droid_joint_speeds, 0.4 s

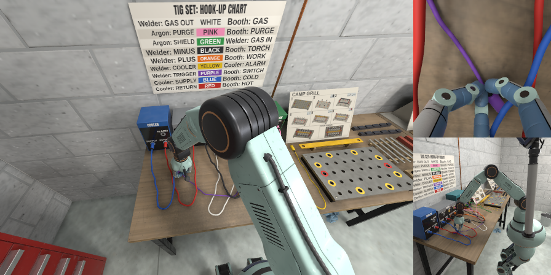R joints -28 38 99 -3 30 -44, 462 267 16, 9 8 -99, 27 96 10, 0, tips 0 -5 147, 10 7 147, -6 2 149. Torso joints 283. Base. Head -8 46. Camera 51 199 685, 69 -10 -72, -14 -99 0

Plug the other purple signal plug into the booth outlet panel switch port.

[0.04, -0.16, 0.29, 0.01, -0.13, -0.04, 0.71, 0.000, 0.000, 0.000, 0.000, 0.000, 0.000, 0.000, 0.000, 0.000, 0.000, 0.000, 0.000, 0.000, 0.00, 0.00]
